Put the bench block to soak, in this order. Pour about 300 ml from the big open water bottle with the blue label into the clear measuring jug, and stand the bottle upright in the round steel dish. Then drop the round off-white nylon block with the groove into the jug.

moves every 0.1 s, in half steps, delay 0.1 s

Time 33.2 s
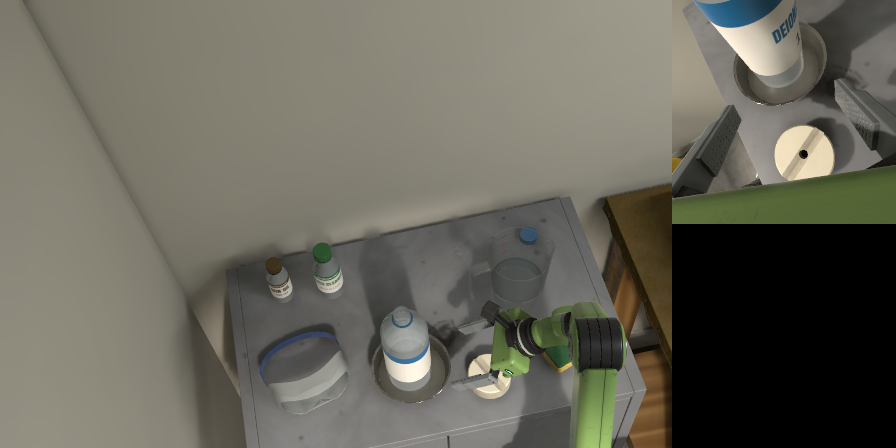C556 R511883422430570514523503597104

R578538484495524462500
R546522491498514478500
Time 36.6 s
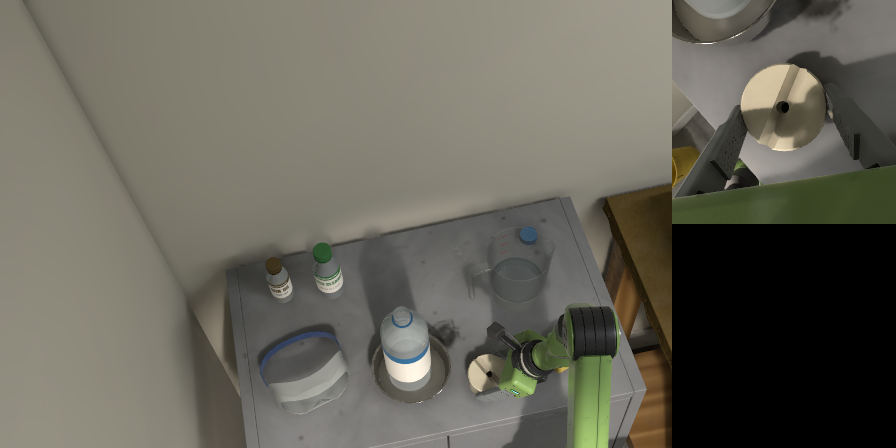C556 R521901421450585520537500593079

R499422526502510504500
R503402542504518506500
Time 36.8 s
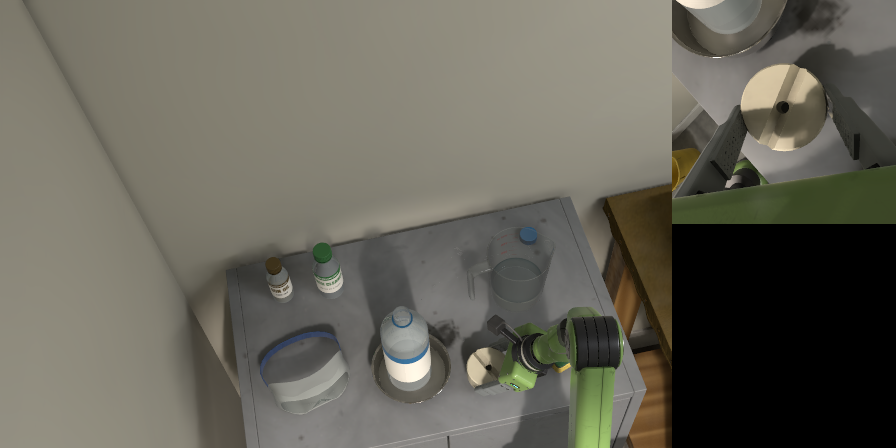C556 R520894422449584521538500592079

R505392556504522508500
R507394562504528510500
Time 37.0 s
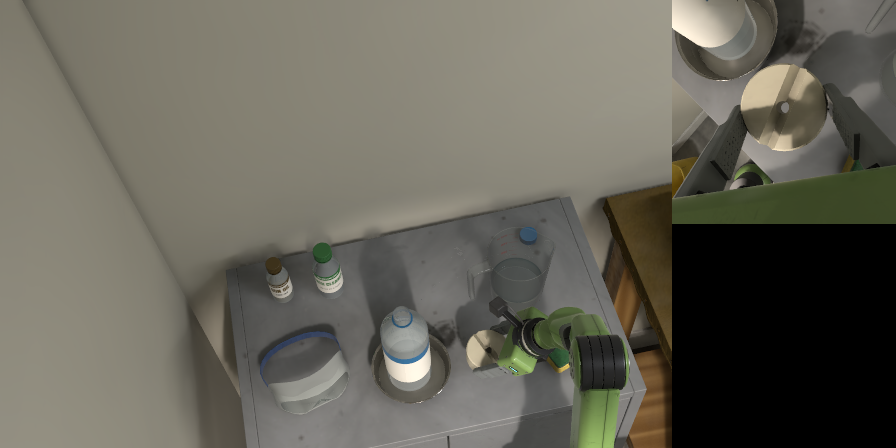C556 R521883427449582526545499589079

R513400566502532508500
R521410570500534506500
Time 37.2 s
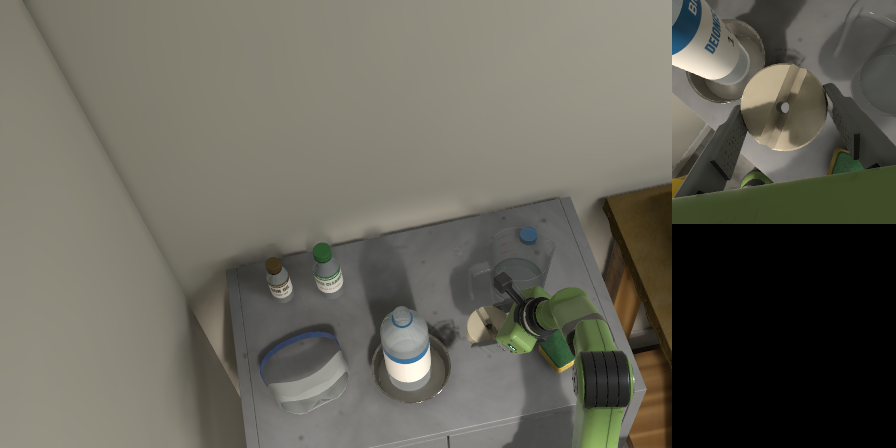C556 R521872434450580532554500584079

R532432575496536504500
R542454583494540500500
